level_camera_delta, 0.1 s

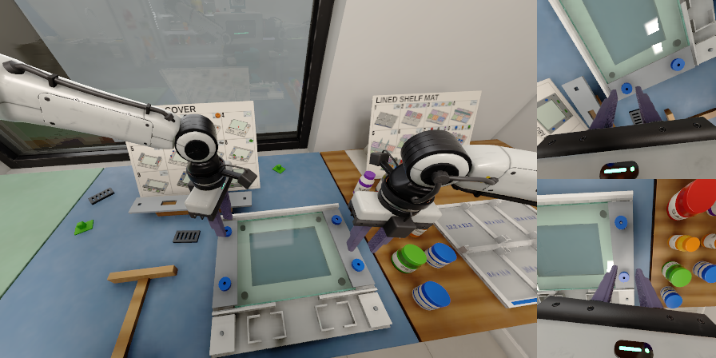R 222 410 189, 1 100 0, 100 -1 -6, 40. L -116 417 250, 0 100 0, -18 0 -98, 40. Base. Camera 498, 0 71 71, 100 0 0

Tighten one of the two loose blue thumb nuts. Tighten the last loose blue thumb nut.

R499502490500464500500 L500500500
